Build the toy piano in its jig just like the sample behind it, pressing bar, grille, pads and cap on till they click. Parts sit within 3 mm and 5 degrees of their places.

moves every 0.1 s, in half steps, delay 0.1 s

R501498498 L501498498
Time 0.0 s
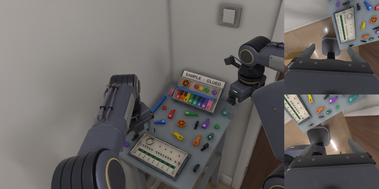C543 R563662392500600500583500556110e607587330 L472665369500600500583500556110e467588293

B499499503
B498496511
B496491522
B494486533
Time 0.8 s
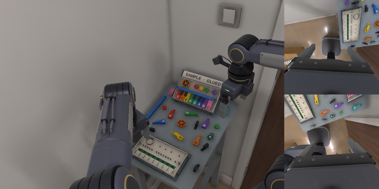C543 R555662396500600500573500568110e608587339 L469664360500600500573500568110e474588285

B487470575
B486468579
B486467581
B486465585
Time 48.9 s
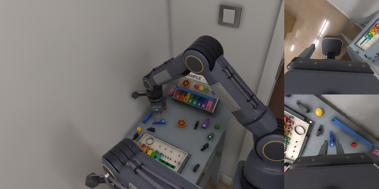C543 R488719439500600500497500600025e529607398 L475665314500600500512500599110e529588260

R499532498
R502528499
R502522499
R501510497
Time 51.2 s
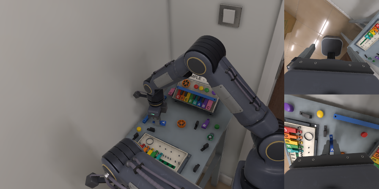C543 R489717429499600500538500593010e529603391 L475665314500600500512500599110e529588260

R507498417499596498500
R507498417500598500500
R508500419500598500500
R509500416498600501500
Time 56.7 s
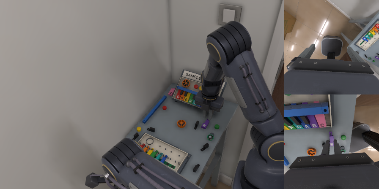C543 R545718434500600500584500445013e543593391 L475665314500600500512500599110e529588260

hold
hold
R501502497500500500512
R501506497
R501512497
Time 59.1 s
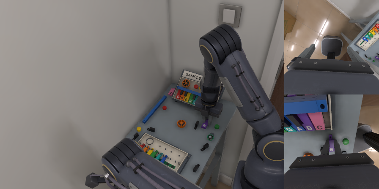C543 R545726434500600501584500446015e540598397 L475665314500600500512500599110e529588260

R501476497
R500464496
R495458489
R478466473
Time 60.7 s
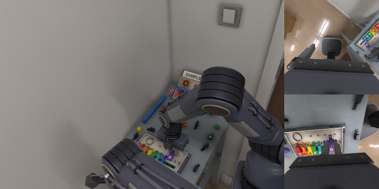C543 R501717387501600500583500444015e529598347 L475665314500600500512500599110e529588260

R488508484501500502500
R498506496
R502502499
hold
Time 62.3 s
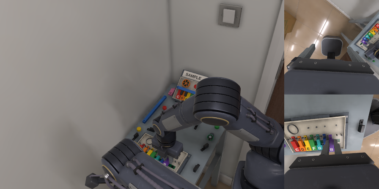C543 R497721383500600501583500444015e527600344 L475665314500600500512500599110e529588260

R503512501
R502510499498500501500
R502510499
R502510499
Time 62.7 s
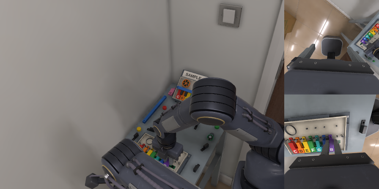C543 R497723383500600500583500444015e525601345 L475665314500600500512500599110e529588260

hold
R502498499
hold
hold
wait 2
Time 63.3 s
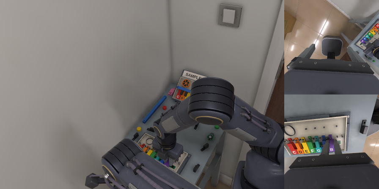C543 R497724383500600500583500444015e524602346 L475665314500600500512500599110e529588260

hold
R500498500500500500510
R500500500500500500503
hold
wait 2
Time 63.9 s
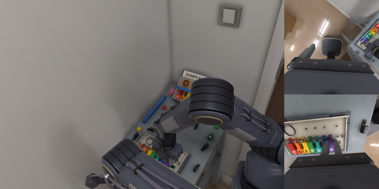C543 R497724383500600500583500443018e524602346 L475665314500600500512500599110e529588260

R503498501
hold
R502490499
R502480499
R503464501
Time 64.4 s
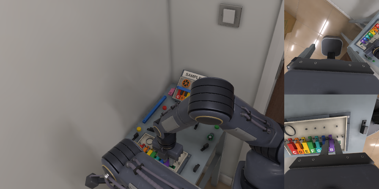C543 R497724383500600500583500443018e524601346 L475665314500600500512500599110e529588260

R503450505500498500500
R504440522500488500500
R506440550500476500500
R509450584500464500500
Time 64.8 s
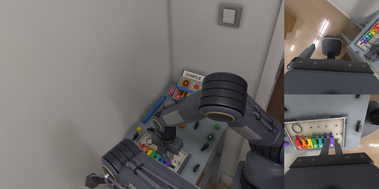C543 R497714385500600500584500446018e531597345 L475665314500600500512500599110e529588260

R513466611502452499500
R516480626503444501500
R516492630501442502500
R516496630501442502500
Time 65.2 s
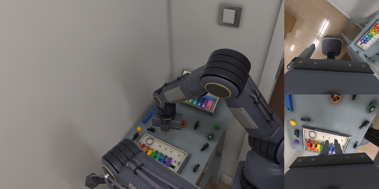C543 R499706406500600500597500476018e534593361 L475665314500600500512500599110e529588260

R516498630503442501500e493520592
R515498628503442501500e492524586
R515500628503442501500e495530587
R516498630503442501500e499534587
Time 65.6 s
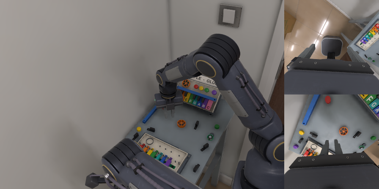C543 R502706433499600500598501517018e533596382 L475665314500600500512500599110e529588260

R517498632503442501500e499542585
R516498630503440501500e500548584
R516498626504442503500e501552581
R517498627504442503500
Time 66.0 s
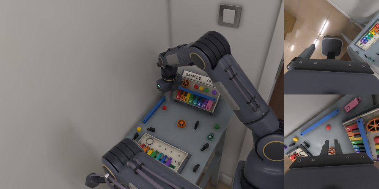C543 R505706460498600501583501556018e533604400 L475665314500600500512500599110e529588260

R514500622503444501500
R513508607503452501500
R509520575503466501500
R506530544503480501500
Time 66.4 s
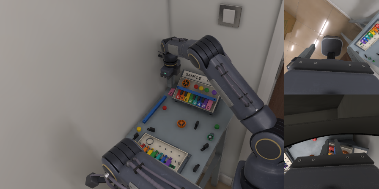C543 R508707485497600501555501583018e534618417 L475665314500600500512500599110e529588260

R502538519503490501500
R501536502
R501528497
R501516497
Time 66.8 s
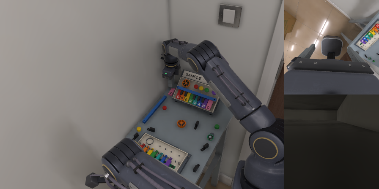C543 R508715491497600502547500588018e534625422 L475665314500600500513500599110e529588260

hold
hold
hold
hold
hold
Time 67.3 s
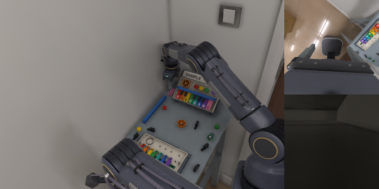C543 R508717491497600502547500588018e534626422 L475665314500600500512500599110e529588260

hold
R501496497
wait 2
R503498496500500500538
hold
R501500497
R501504497
R501508497
R503510496
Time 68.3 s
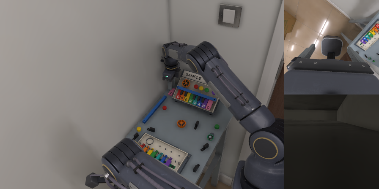C543 R508717491497600502547500588030e534626422 L475665314500600500512500599110e529588260

R501510497501500502500
R501510497
R503508496
R503508496
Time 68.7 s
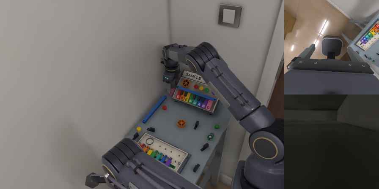C543 R508720491496600502547500588056e534627423 L475665314500600500512500599110e529588260

R501508497
R500510500
R502510499
R502510499
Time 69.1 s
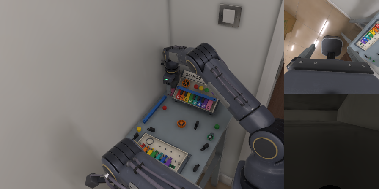C543 R508722491496600502547500588056e533628423 L475665314500600500512500599110e529588260

R501510497
R501508497
R501506497
hold
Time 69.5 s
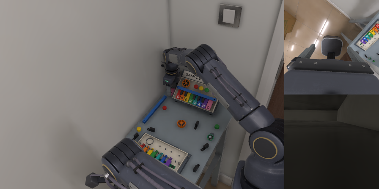C543 R508725491496600502547500588056e533630424 L475665314500600500512500599110e529588260

R500500500
hold
R501498497
hold
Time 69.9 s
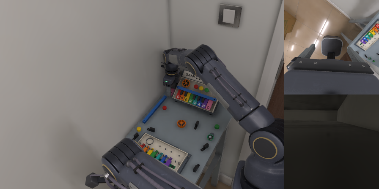C543 R508726491496600502547500588056e533630424 L475665314500600500512500599110e529588260

R501496497500498500482
hold
hold
hold
hold
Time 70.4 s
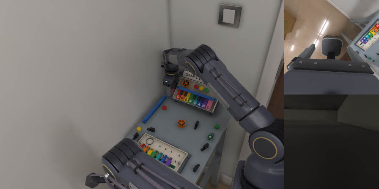C543 R508726491496600502546500589054e533630424 L475665314500600500512500599110e529588260

hold
hold
R503488496
R503474496
R502454495
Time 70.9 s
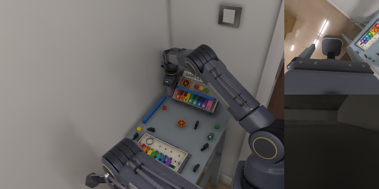C543 R508724491496600502546500589046e533629423 L475665314500600500512500599110e529588260

R500440487
R500428462
R498428430500502500500e503424441
R495430396500504500500
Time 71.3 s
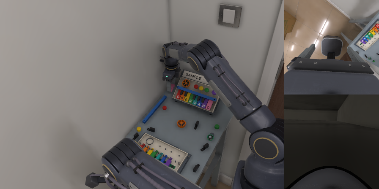C543 R508712486496600502546500589046e535617416 L475665314500600500512500599110e529588260

R491442376
R492458362499504498500
R493478359499504498500
R493490359500504500500
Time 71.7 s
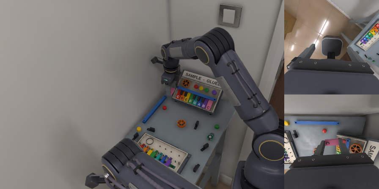C543 R506702461496600503549500587046e540599399 L475665314500600500512500599110e529588260

R491496360500504500500
R490498358
R491498360497504499500e524466440
R493498359497504499500
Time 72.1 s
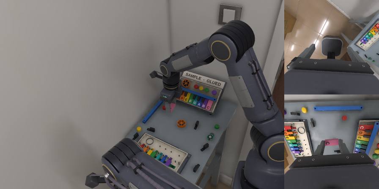C543 R504701436496600503551499586046e546592389 L475665314500600500512500599110e529588260

R493498359500504500500
R492500362500504500500
R491500360
R492510362497504499500
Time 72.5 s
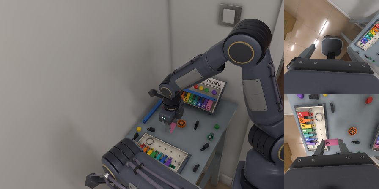C543 R502701407496600503553500585046e551586377 L475665314500600500512500599110e529588260

R492524373498504501500
R495540398
R498548430500502500500
R499554461
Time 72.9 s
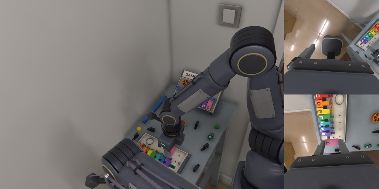C543 R500706382496600503555500583046e549586366 L475665314500600500512500599110e529588260

R499550485
R502538499
R503528501
R502514499
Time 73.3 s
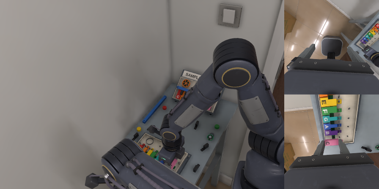C543 R500717377497600503556500583046e538590363 L475665314500600500512500599110e529588260

hold
hold
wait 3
R501498502
hold
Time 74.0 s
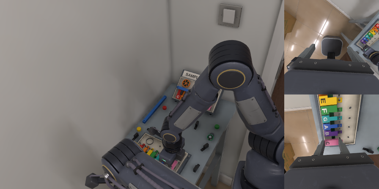C543 R500718377497600503556500583046e537591363 L475665314500600500512500599110e529588260

R501500502
hold
hold
hold
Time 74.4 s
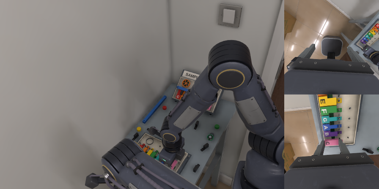C543 R500719377497600503556500583046e537591363 L475665314500600500512500599110e529588260

R498502501
R496506502
R498508501498502501500
R500510500
R503512501
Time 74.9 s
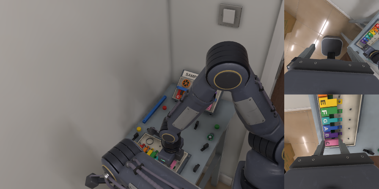C543 R499720377496600502556500583046e536592364 L475665314500600500512500599110e529588260

R502512499
R502508499
R502504499
hold
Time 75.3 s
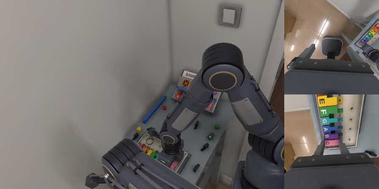C543 R499722377496600502557501582046e533593365 L475665314500600500512500599110e529588260

hold
R502498499500500500510
R502500499500500500509
hold
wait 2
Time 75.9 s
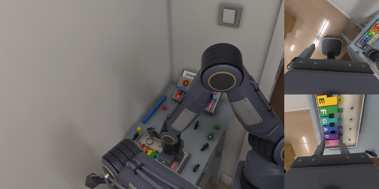C543 R499723377496600502557501582053e533593365 L475665314500600500512500599110e529588260

R502492499
R502482499
R506472499
R510466497e532482487
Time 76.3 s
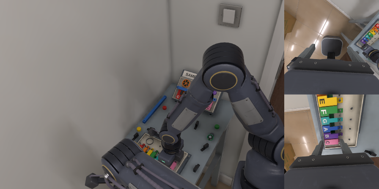C543 R499721377496600502557500582055e535592364 L475665314500600500512500599110e529588260

R532470498e540478490
R562480495499502498500e547476500
R590492493498504496500
R600500492497504495500
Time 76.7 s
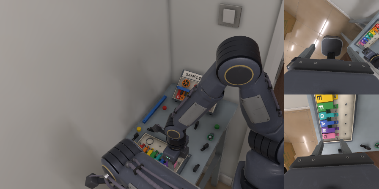C543 R506716377497600501557501582055e543588363 L475665314500600500512500599110e529588260

R587504492498504496500
R553506495
R525504497501502497500
hold
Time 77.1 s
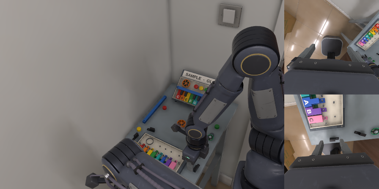C543 R522716375498600500559501581055e551585366 L475664314500600500512500599110e529588260

hold
hold
R502508499500500500477
R501516497
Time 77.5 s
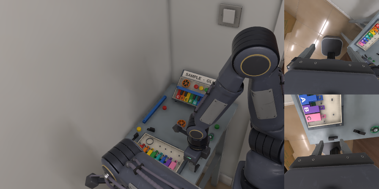C543 R523717375500600501560500580055e550585365 L475665314500600500512500599110e529588260

R502526499
R502530499498500501500
R502530499
R502522499
